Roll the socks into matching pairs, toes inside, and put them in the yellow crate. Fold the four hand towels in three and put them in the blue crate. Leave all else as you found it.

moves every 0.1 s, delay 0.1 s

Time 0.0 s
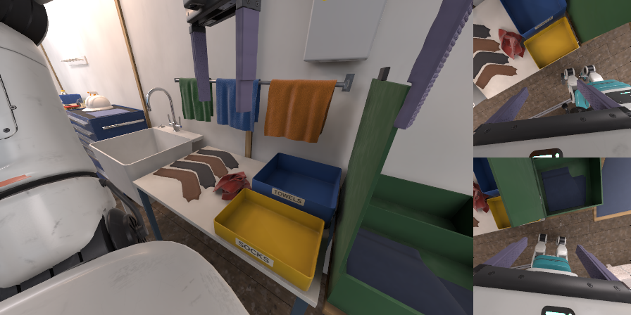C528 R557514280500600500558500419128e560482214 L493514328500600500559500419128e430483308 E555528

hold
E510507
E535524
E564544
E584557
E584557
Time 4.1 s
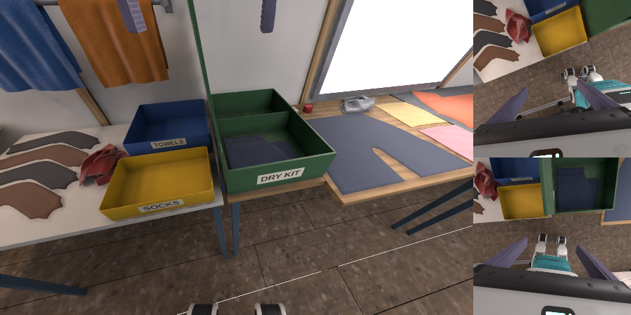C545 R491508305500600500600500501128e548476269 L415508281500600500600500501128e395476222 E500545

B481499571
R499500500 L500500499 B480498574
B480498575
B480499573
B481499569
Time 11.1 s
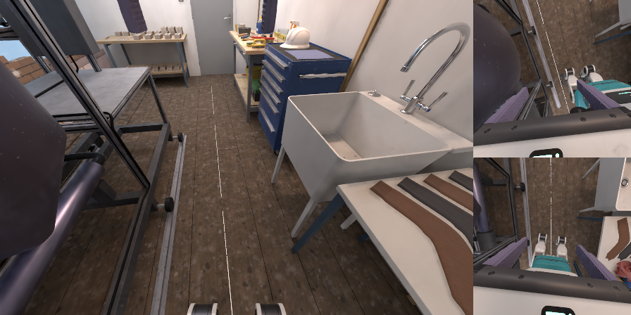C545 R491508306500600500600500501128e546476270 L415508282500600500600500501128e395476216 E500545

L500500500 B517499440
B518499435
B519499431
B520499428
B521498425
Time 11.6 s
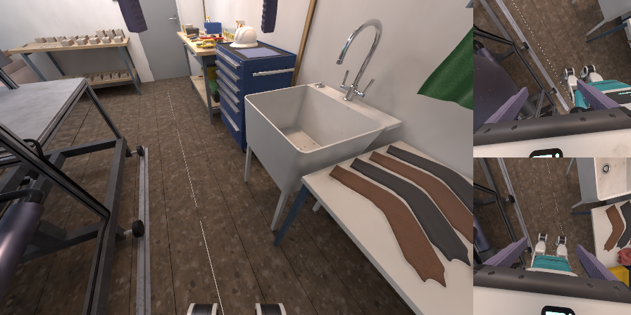C545 R491508306500600500600500501128e546476270 L415508282500600500600500501128e395476215 E500545

B521498423
B522498421
R501500500 B522499419
B522499418
B523498418
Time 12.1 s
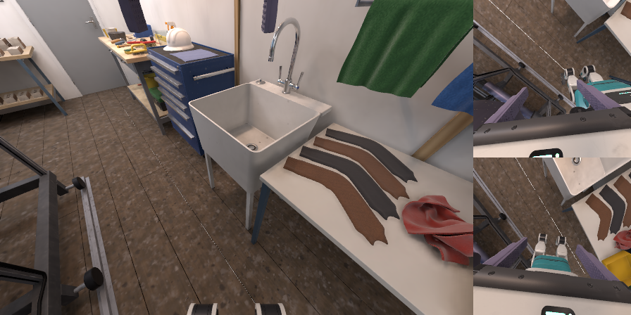C545 R491508306500600500600500501128e546476270 L415508282500600500600500501128e395476214 E500545

L501500500 B523498419
B522498420
B522499421
B521499423
B520499426
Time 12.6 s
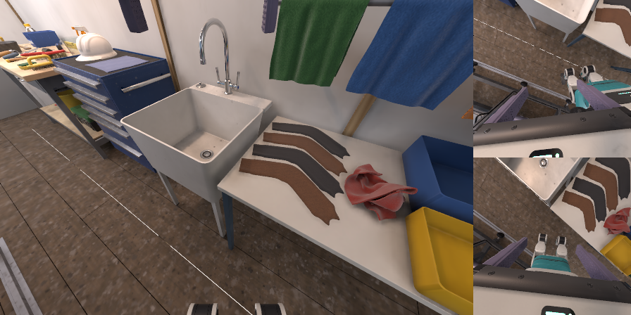C545 R492508306500600500600500501128e546476270 L416508282500600500600500501128e395476214 E500545

B520498429
B519498432
B517499437
B516500441
B515500446
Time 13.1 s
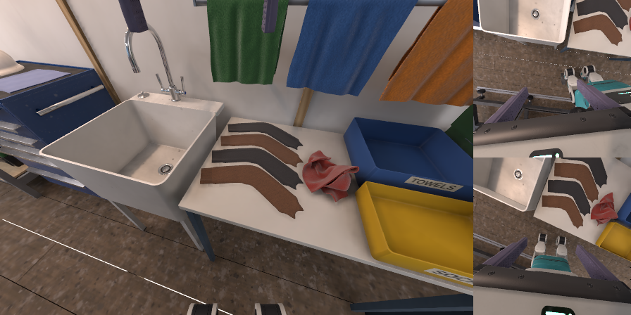C545 R492508306500600500600500501128e546476270 L416508282500600500600500501128e395476215 E500545

B514499452
R500500500 B512499457
L500500499 B510500463
R499500499 B508500469
B507500476
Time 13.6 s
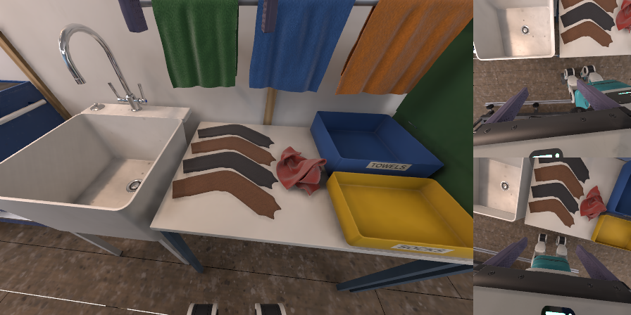C545 R491508306500600500600500501128e547476270 L415508282500600500600500501128e395476217 E500545

B505500483
L499500499 B503500490
B501500496
hold
R499500500
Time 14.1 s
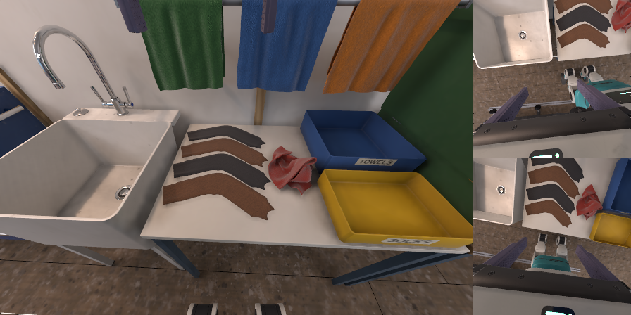C545 R491508306500600500600500501128e547476270 L415508282500600500600500501128e395476219 E500545

hold
R500500500
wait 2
R500498500 L500498500
R500492500e500492500 L500492500e500492500
R500484500e501483500 L500484500e500483500
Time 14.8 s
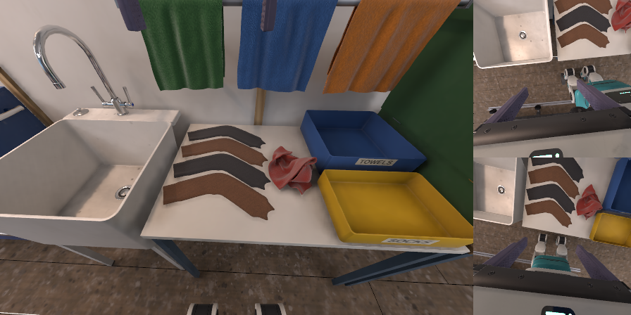C545 R491507306500600500600500501128e547476270 L415508281500600500600500501128e395477218 E500545

R500478500e499479500 L500478500e500479500
R500474500e494478496 L500474500e502478501
R500476500e495478496 L500476500e502478501
R500480500e499480499 L500480500e500480500
R500482500e501481502 L500482500e499481500
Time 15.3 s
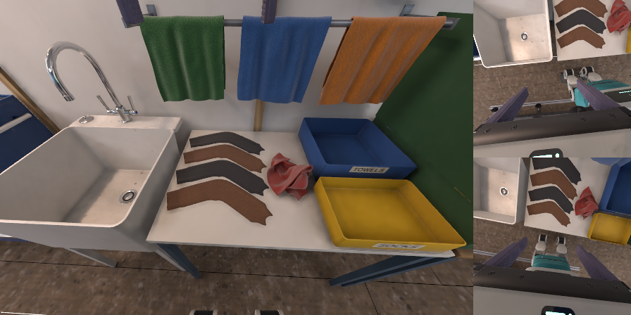C545 R491506306500600500600500501128e545477269 L415506281500600500600500501128e396477219 E500545

R500481500e501481501 L500481500e499481500
R500483500e503482503 L500484500e499481499
R500490500e506485504 L500490500e497486498
hold
hold
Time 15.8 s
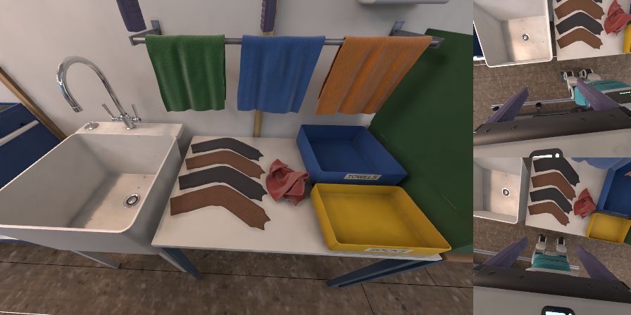C545 R491508306500600500600500501128e547477270 L415508282500600500600500501128e395477219 E500545

hold
hold
hold
R501501501 L500500500
R502504505500501499500
R506511511500503498500
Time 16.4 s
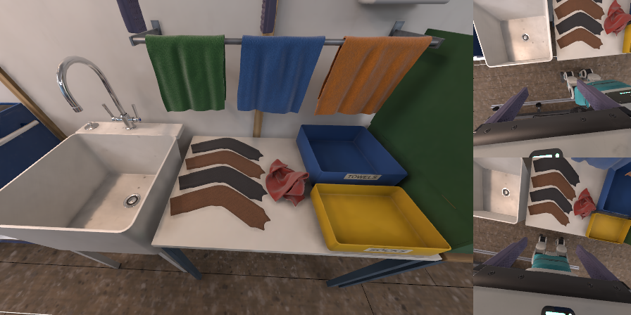C545 R491508306500600500600500501128e547476270 L415508281500600500600500501128e395476219 E500545

R511519517500505497500e509508514
R516527523500506496500e513514520
R520535529500507496500e515518524
R523542533501508495500e518523526
R525549534502508494500e520527528
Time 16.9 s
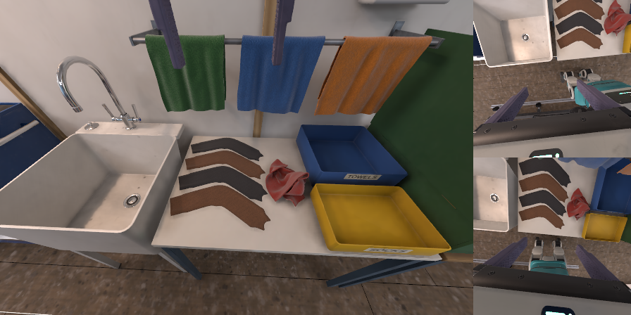C545 R498521316506600500599494491128e552482279 L415508281500600500600500501128e395477219 E500545

R527556534504508494500e523532529
R528561534505508494500e524538528
R528564532506508495500e524543527
R527565528507507496500e525546524
R525565524508506497500e527548518
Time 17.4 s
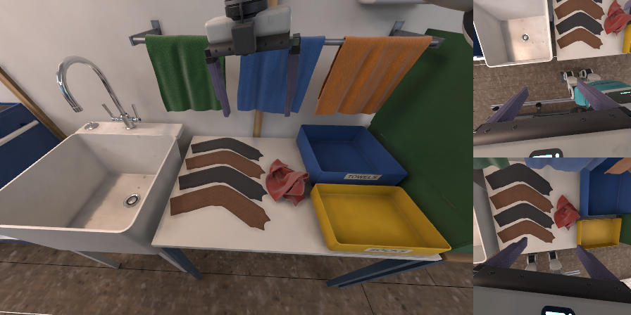C545 R513553335517598505595484475128e565502294 L415508281500600500600500501128e395477218 E500545

R523564520509506498500e526548513
R520560516509506499500e524549509
R517555512509505501500e522547505
R515550508509504502500e523545500
R513543505509504502500e520541497 Le501500499
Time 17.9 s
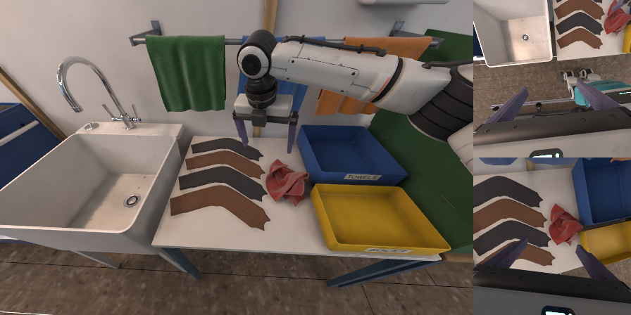C545 R525588346521596518591487461128e578529301 L415508281500600500600500501128e395477218 E500545

R510536502508503502500e517534495
R507529500507502502500e514530494
R505522500506502502500e511524494
R505516499504502502500e508517495
R503510499503501502500
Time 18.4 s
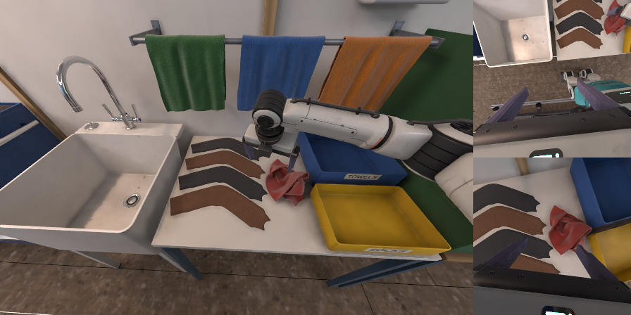C545 R530606347518593531589497455128e588548299 L415508281500600500600500501128e395476218 E500545

hold
R500501500
hold
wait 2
L500501500
L501502501500498498500
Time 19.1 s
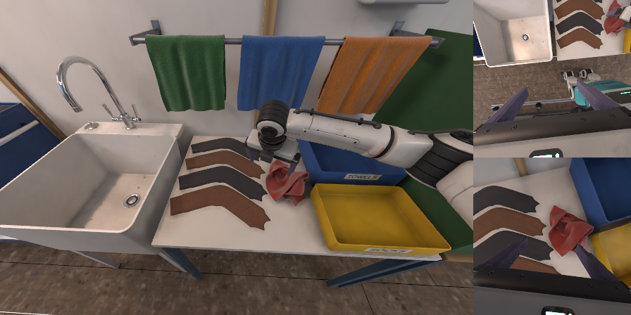C545 R531609347517593533589500454128e590550298 L415508281500600500600500501128e395476218 E500545

L502504502500496496500
L502506502500495495500
L503508503500493494500
L505510504500490492500
L507511504500489490500
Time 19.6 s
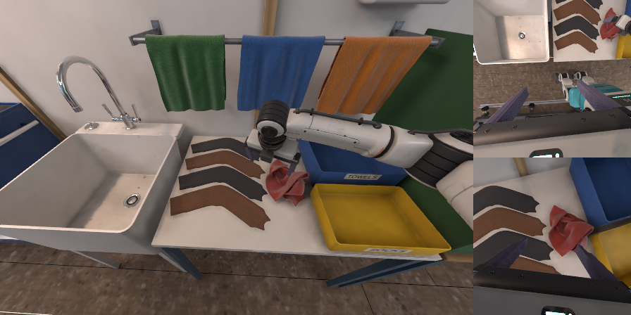C545 R531609347517593533589500454128e590550298 L416511283507600500599493509128e393478218 E500545

L508512504499487488500
L510513506497485486500
L512514506496484484500
L514514507495482482500
L517513507492480480500e482520500
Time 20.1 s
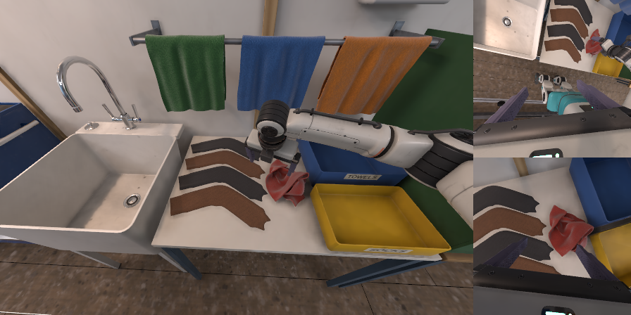C545 R531609347517593533589500454128e590550298 L421518285531595502588470536128e386484217 E500545

L519511507490479479500e481522501
L521509508487479478500e482523500
L523507508484478476500e483524501
L525504509480478474500e483526501
L525501510477478473500e483528503
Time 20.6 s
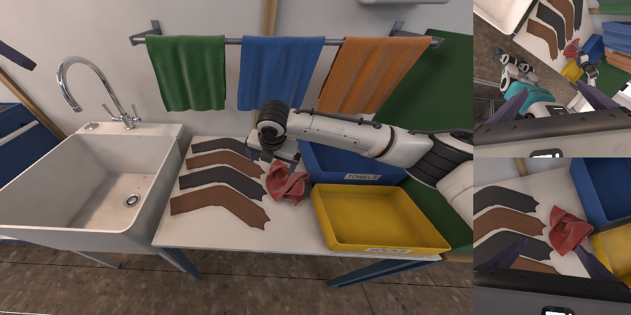C545 R531609347517593533589500454128e590550298 L432524290567574504548453574128e376496217 E500545

L525499511473479472500e484530504
L525496512469480471500e485532506
L523491517465481470500e486534507
L519486526463481469500e488533508
L513483538462479468500e490534509
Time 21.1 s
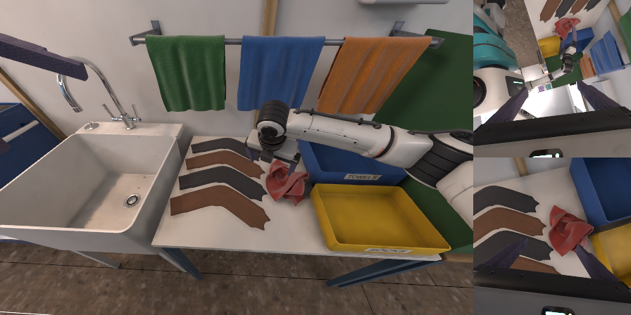C545 R531609347517593533589500454128e590550298 L446522297595531507494493600128e368513219 E500545

L506482546460479467500e491537509
L500486551457482465500e493535511
L498494553454485464500e496532515
L498504553451488463500e498531517
L500513551449491463500e499532518
